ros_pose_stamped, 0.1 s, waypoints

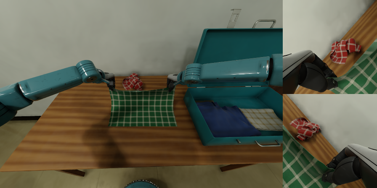R 618 -173 140, 6 2 -100, 98 20 7, 0, tips 14 40 125, 21 50 126, 4 49 126. L 613 174 155, 6 -1 -100, -99 15 -7, 0, tips 14 -40 125, 21 -51 126, 4 -50 125. Base. Head 0 46. Camera 166 0 560, 70 0 -72, 0 -100 0
right_pose: {position: {x: 0.6180, y: -0.1734, z: 0.1401}, orientation: {x: 0.633, y: 0.773, z: 0.027, w: 0.020}}
right_gripper: {position: 0.0000}
right_thumb: {thumb_x: 0.0143, thumb_y: 0.0399, thumb_z: 0.1255}
right_index: {index_x: 0.0212, index_y: 0.0504, index_z: 0.1257}
right_middle: {middle_x: 0.0035, middle_y: 0.0487, middle_z: 0.1258}
left_pose: {position: {x: 0.6129, y: 0.1741, z: 0.1551}, orientation: {x: -0.653, y: 0.757, z: -0.026, w: 0.020}}
left_gripper: {position: 0.0000}
left_thumb: {thumb_x: 0.0141, thumb_y: -0.0400, thumb_z: 0.1250}
left_index: {index_x: 0.0208, index_y: -0.0507, index_z: 0.1257}
left_middle: {middle_x: 0.0043, middle_y: -0.0495, middle_z: 0.1255}
base: {forward: 0.0000, left: 0.0000, turn_left: 0.000}
head: {pan: 0.000, tilt: 0.797}

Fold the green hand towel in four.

right_pose: {position: {x: 0.6267, y: -0.1736, z: 0.1249}, orientation: {x: 0.633, y: 0.774, z: 0.022, w: 0.019}}
right_thumb: {thumb_x: 0.0160, thumb_y: 0.0537, thumb_z: 0.1212}
right_index: {index_x: 0.0201, index_y: 0.0410, index_z: 0.1219}
right_middle: {middle_x: 0.0041, middle_y: 0.0444, middle_z: 0.1237}
left_pose: {position: {x: 0.6251, y: 0.1731, z: 0.1408}, orientation: {x: -0.653, y: 0.757, z: -0.015, w: 0.011}}
left_gripper: {position: 0.0003}
left_thumb: {thumb_x: 0.0157, thumb_y: -0.0525, thumb_z: 0.1209}
left_index: {index_x: 0.0207, index_y: -0.0422, index_z: 0.1219}
left_middle: {middle_x: 0.0046, middle_y: -0.0452, middle_z: 0.1233}
base: {forward: 0.0000, left: 0.0002, turn_left: 0.000}
head: {pan: 0.000, tilt: 0.782}
